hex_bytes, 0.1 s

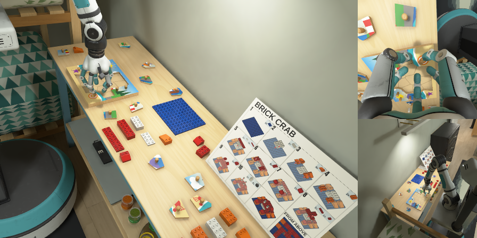R -222 710 926, 0 100 0, -85 0 52, 46, tips 0 -31 146, 29 -10 146, 18 25 146, -18 25 146, -30 -10 147. Base. Camera 792, 11 67 74, 99 -16 0

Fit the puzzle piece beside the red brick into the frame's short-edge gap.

7E87388007FA800896B4D800800800800800800800800800800800800800800800800800800
